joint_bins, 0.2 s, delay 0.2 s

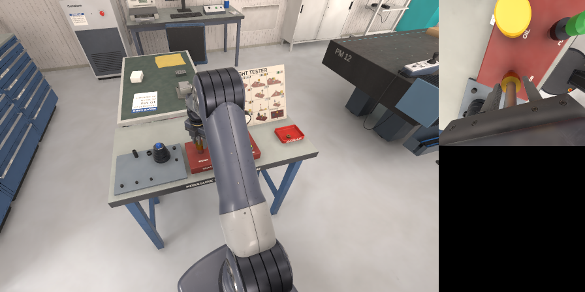R joints 10 53 68 1 59 -131, 600 -95 906, 1 1 -100, -87 -50 -1, 47. Torso joints 526. Camera 12 116 1552, 60 -32 -73, -47 -88 0

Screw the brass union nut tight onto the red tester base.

128 128 128 128 128 104 109 128
